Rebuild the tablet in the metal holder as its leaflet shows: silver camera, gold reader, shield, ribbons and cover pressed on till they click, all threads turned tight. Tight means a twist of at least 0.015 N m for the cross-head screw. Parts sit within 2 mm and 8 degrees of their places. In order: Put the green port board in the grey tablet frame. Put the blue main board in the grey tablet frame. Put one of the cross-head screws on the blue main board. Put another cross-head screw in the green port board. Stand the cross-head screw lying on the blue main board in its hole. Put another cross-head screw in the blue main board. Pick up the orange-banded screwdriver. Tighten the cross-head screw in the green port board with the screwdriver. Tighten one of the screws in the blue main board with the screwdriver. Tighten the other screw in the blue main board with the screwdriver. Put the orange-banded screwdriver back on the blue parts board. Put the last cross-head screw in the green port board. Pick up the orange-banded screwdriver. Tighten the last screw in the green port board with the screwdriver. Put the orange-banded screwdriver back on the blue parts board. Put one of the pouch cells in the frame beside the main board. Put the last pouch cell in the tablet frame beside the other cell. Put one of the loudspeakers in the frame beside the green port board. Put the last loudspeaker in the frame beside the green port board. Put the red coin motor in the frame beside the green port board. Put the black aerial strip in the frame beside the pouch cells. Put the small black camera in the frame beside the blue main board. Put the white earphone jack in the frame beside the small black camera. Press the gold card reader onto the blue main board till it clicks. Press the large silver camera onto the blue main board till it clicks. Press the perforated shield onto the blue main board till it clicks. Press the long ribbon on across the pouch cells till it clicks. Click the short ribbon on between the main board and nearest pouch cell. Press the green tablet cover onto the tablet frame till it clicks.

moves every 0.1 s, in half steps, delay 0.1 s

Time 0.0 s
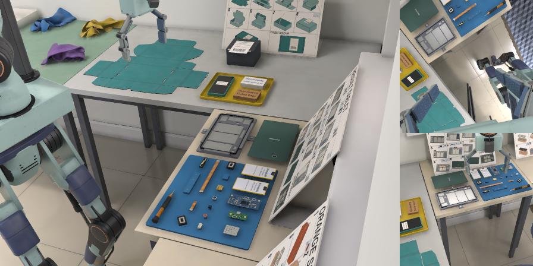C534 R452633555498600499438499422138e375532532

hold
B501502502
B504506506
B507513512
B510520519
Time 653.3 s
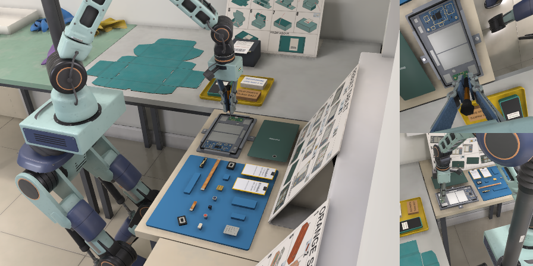C534 R512697574506600506422501563012e441571571

R497512501497604501500
R498512499497564501500
R499512497497522501500
hold
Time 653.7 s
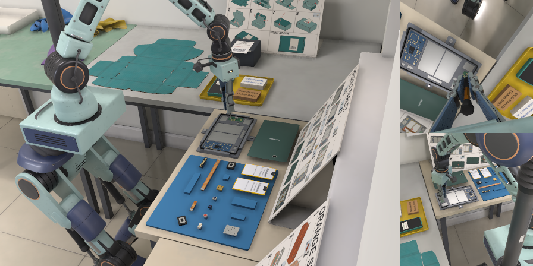C534 R512697575508600502461501592012e439571578

hold
R501502498501502498500
R502492501502494496500
R503490499501454498500
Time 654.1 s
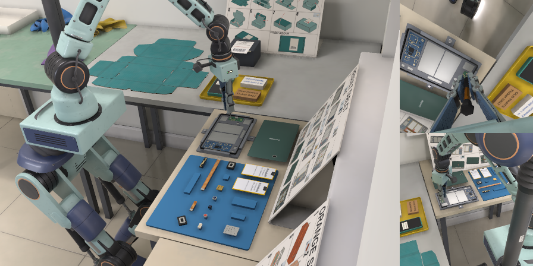C534 R512696575509600503460501592012e438571577

R503494499500412500500
R504500497500396500500
R502500496502394501500
R504500497502392501500
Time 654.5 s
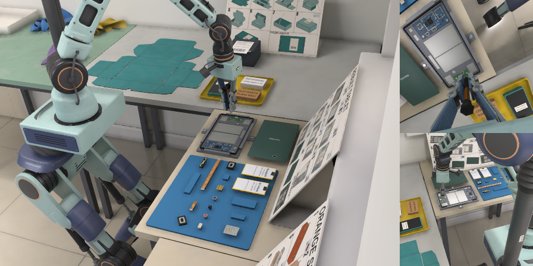C534 R512696574505600508409501542012e441570568

R505500498500390500500
R504500502500390500500
R504500502502392501500
R504500500502394501500
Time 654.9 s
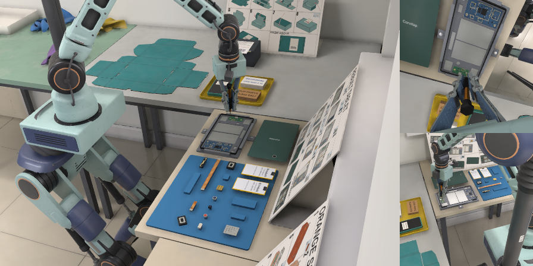C534 R513696574497600508408501460012e446572562

R504500502500392500500
R503500504500392500500
R501502503500394500500
R501500503500392500500
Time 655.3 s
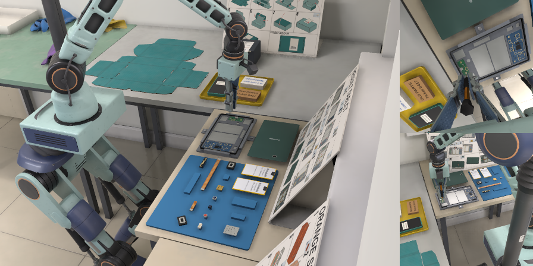C534 R514696574492600503466501406012e450575558

R500500504500392500500
R501500507500392500500
R499500506500392500500
R499500506500392500500
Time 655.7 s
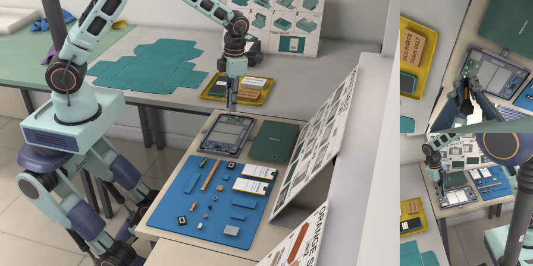C534 R514696576492600496547500412012e451576555

R497500505500392500500
R496500503500390500500
R497500501500392500500
R497500501500392500500
